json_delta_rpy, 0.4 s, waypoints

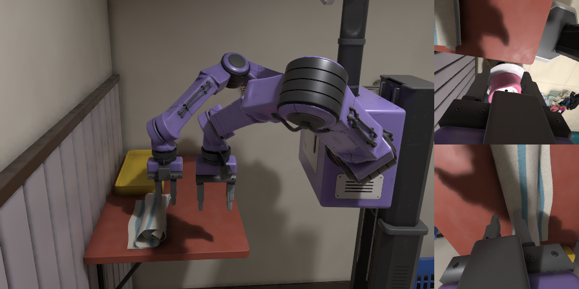R 524 9 853, 0 0 -100, 100 9 0, 29. L 381 141 910, 1 -9 -100, -100 -9 -1, 60. Base. Camera 351 1021 1356, 3 -95 -31, -100 -3 1

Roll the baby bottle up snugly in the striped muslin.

{"right": {"position": {"x": 17.3, "y": 2.1, "z": -7.5}}, "left": {"position": {"x": 0.2, "y": 0.0, "z": -0.1}}}
